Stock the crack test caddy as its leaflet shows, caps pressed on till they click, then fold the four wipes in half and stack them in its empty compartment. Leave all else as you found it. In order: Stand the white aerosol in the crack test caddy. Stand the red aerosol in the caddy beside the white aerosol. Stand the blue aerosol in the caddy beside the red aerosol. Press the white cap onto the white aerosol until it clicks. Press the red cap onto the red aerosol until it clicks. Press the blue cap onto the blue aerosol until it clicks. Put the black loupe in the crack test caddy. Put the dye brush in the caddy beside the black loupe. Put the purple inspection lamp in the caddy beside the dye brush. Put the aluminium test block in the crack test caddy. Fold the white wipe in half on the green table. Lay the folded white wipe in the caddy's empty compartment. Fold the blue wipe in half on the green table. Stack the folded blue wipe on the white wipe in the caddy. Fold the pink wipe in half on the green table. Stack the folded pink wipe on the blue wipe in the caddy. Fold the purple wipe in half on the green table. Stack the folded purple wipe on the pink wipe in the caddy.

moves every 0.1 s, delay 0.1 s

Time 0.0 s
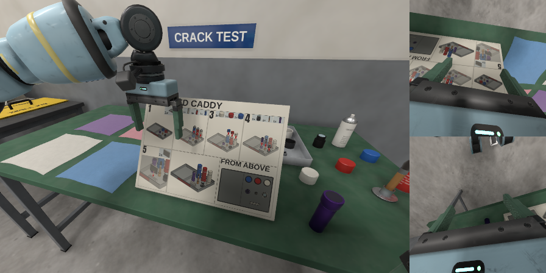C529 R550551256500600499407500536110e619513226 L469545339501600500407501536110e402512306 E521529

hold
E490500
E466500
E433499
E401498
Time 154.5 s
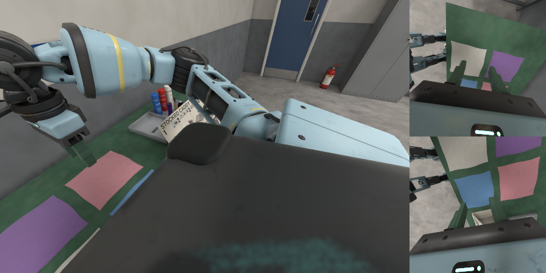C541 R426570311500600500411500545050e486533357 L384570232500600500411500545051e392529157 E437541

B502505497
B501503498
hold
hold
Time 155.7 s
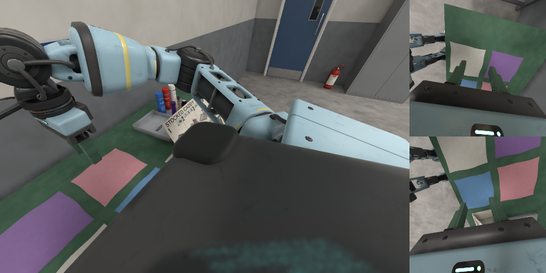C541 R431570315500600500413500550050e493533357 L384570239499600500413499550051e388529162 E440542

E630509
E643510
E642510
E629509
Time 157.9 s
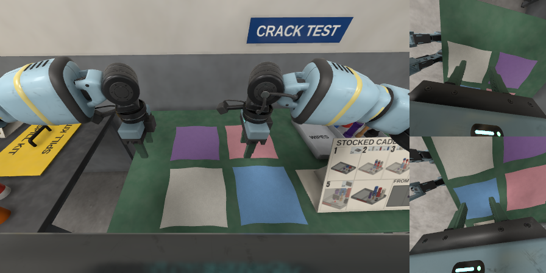C545 R529596329500600500499500600050e602545303 L454596330500600501499499600051e384539295 E500546

R484550493 L512550490
R485551493 L512551489
R485551492 L512551490500499500500e510524505
R485550492 L512550490e512523505
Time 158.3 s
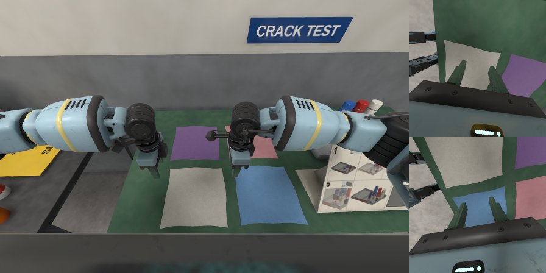C545 R522618325500600500499500600050e596557304 L459618325500600500499500600051e388551298 E500546

R485549493 L510549491e512525504
R489544495e486521500 L508544493e510524502
R493539497 L505539495e509521500
R496534499 L503534498
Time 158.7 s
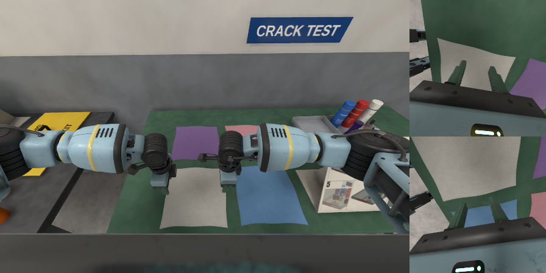C545 R516639322500600500499500600050e590568304 L464640321500600500498500600051e393561299 E500546

R498533499 L501533498
R500527499 L500526499
R500520500 L500519500
R500513500 L500513500
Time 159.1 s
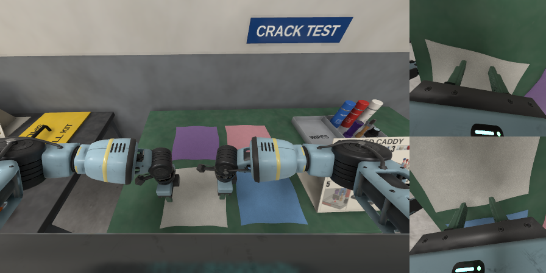C545 R515653322500600500499500600050e586575303 L464653320500600500498500600051e396569299 E500546

R500509500 L500509500
R501506501 L500506500
R501506500 L500506500
R500504500
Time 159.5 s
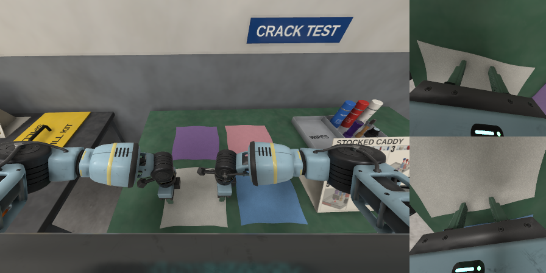C545 R515658322500600500499500600050e586577303 L465658321500600500498500600051e397572299 E500546

L500503500500500500497
L500503500500500500496
hold
hold
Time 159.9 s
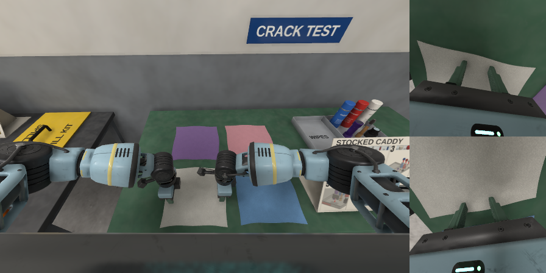C545 R515659322500600500499500600050e585578303 L465658321500600500498500600049e397572299 E500546

hold
R499502500
R499503500
R499504500
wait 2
R500504500500500500490 L500503500500500500493
R499504500500500500490
hold
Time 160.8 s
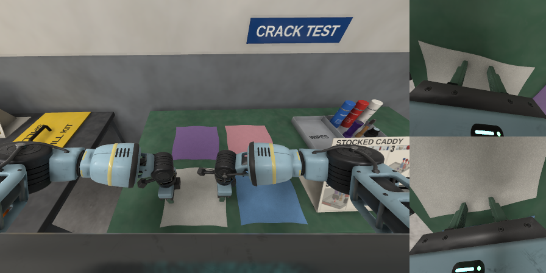C545 R515659322500600499498501600043e585578303 L465658321500600500498500600043e397572299 E500546

L499503501
R500504500501500500493 L499503501500500500490
L499503501500500500490
hold
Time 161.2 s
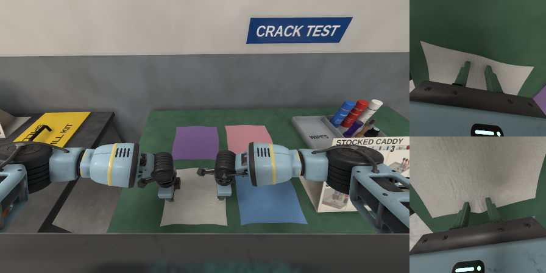C545 R515659322500600500498500600036e585578303 L465658321500600500499500600034e397572299 E500546

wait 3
R500500501500500500500 L500500501
hold
L500501501500500500503
hold
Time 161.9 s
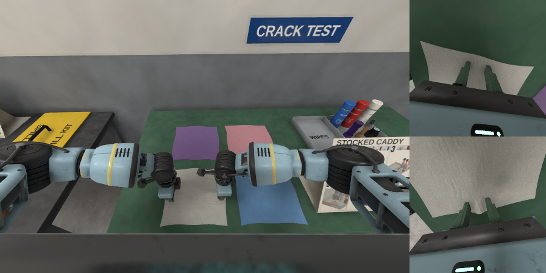C545 R515659321501600499498501600035e585578302 L465658320500600500499500600033e397572299 E500546

hold
R500503500 L500502500
R500504500501500501497 L500503500500500500497
R500504500
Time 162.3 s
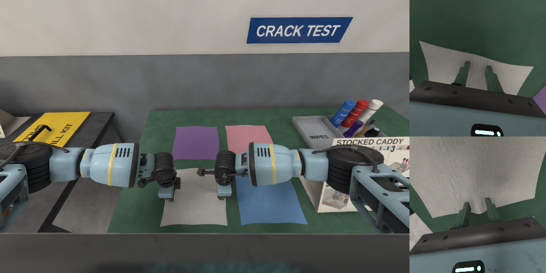C545 R515659322500600500498500600035e585578303 L465658321500600500499500600036e397572299 E500546

R500504501500500500497 L500503500500500500497
R500504501
R500504501501501500497 L500503500500500499497
hold
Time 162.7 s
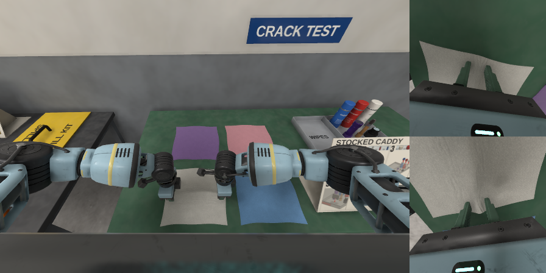C545 R515659322500600500498500600030e585578303 L465658321500600500499500600030e398572299 E500546

R500504501500500500497 L500503500500500500497
hold
R500504502501500500497 L499503501500500500497
hold
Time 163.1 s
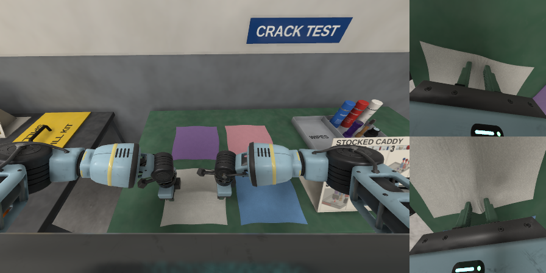C545 R515659322500600499499501600028e585578303 L465658321500600500499500600028e397572299 E500546

R500504501500500500497 L499503501500500500497
hold
R500504502501500500497 L500503501500500500497
hold
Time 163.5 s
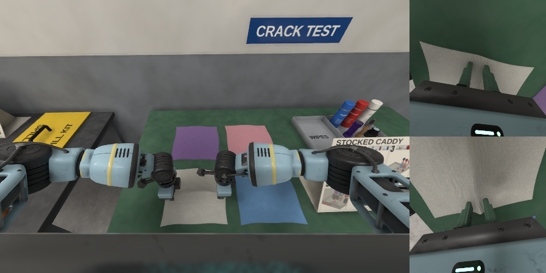C545 R515659322500600500499500600024e585578303 L465658321500600500499500600023e397572299 E500546

R500504501500500500497 L499503501500500500497
hold
R500504501500500500497 L499503501500500500497
hold
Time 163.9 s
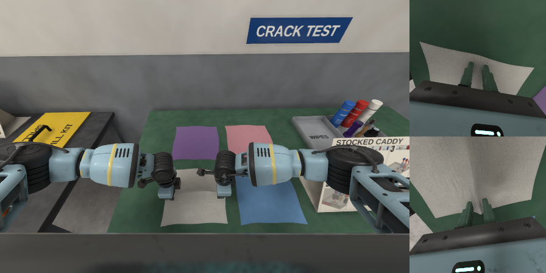C545 R515659322500600500499500600021e585578303 L465658321500600500499500600019e397572299 E500546

R500504501501500500497 L499503501500500500497
hold
R500504500500500500497 L499503501500499500497
hold
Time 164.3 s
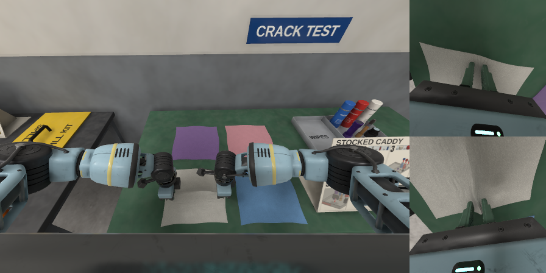C545 R515659322500600501499499600018e585578303 L465658321500600500499500600016e397572299 E500546

R501504500500500500497 L499503501500500500497
hold
R501504500500500500497 L499503500500500500497
hold
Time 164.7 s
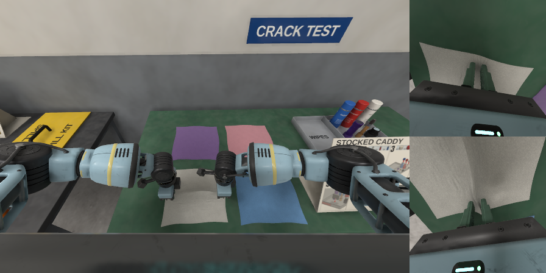C545 R515659322500600501499499600015e585578303 L465658321501600500498500600012e397572299 E500546

R501504500499499500497 L499503500500500501497
hold
R501504500500500500497 L500503501500500500497
hold
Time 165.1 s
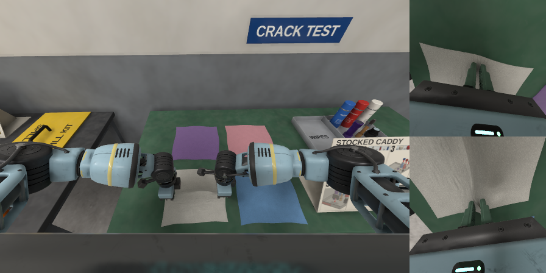C545 R515659322500600500498500600012e585578303 L465658321500600500498500600003e397572299 E500546

R500504499500500500497 L499503500500500500497
hold
R501504500500500499497
hold
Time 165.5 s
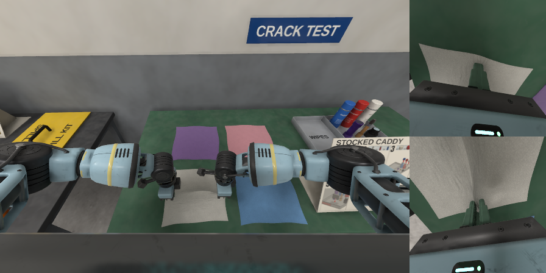C545 R515659322499600501499499600003e585578303 L465658321500600500498500600000e397572299 E500546

R501504500
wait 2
L499500501
L498496502499500500530
L498494502
